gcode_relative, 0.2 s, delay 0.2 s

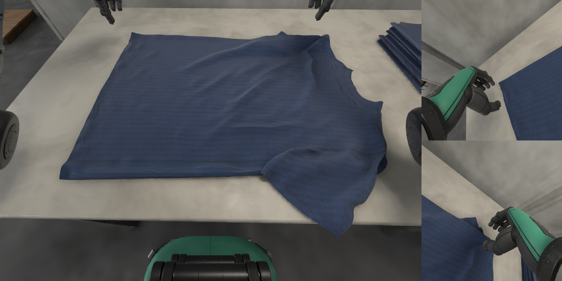R 725 -269 111, 8 -1 -100, 100 -4 8, 38, tips 15 20 124, 21 73 125, 4 73 125, -12 73 122, -27 75 109. L 720 246 106, 8 1 -100, -100 1 -8, 41, tips 15 -19 124, 21 -75 125, 4 -75 125, -12 -75 122, -27 -78 109. Base. Head 0 40. Camera 225 0 302, 51 0 -86, 0 -100 0

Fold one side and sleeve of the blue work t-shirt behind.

T1 G91 G1 X20.2 Y4.1 Z-7.2 A0.2 B1.5 C0.3 S37.8
T2 G91 G1 X20.0 Y-3.6 Z-8.3 A0.0 B1.5 C-0.2 S41.1
